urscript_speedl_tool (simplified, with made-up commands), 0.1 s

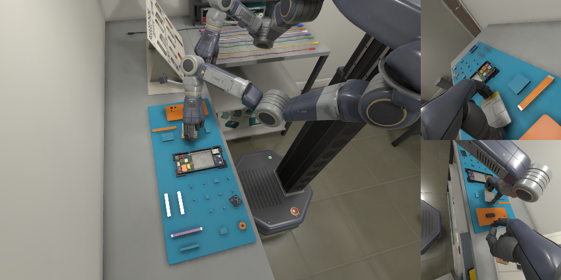R 33 588 778, 10 98 16, -50 19 -85, 0, tips 33 78 94, 28 109 121, 5 40 64, -10 37 59, -22 38 55. L -43 693 529, 0 100 0, -4 0 100, 68, tips 15 -5 124, 23 -88 125, 6 -88 125, -10 -40 61, -21 -40 55. Base. Camera 1518, 4 82 57, 100 -5 0

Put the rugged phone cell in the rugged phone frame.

right: speedl(in_tool([0.000, 0.000, 0.000, 0.00, 0.00, 0.00]), a=5)
right: rq_move(255)
right: set_thumb([0.000, 0.000, 0.000])
right: set_index([0.000, 0.000, 0.000])
right: set_middle([0.000, 0.000, 0.000])
right: set_ring([0.000, 0.000, 0.000])
right: set_little([0.000, 0.000, 0.000])
left: speedl(in_tool([-0.006, -0.002, -0.021, 0.00, 0.00, 0.00]), a=5)
left: rq_move(115)
left: set_thumb([0.000, 0.000, 0.000])
left: set_index([0.000, 0.000, 0.000])
left: set_middle([0.000, 0.000, 0.000])
left: set_ring([0.000, 0.000, 0.000])
left: set_little([0.000, 0.000, 0.000])
set_base([0.000, 0.000, 0.00])
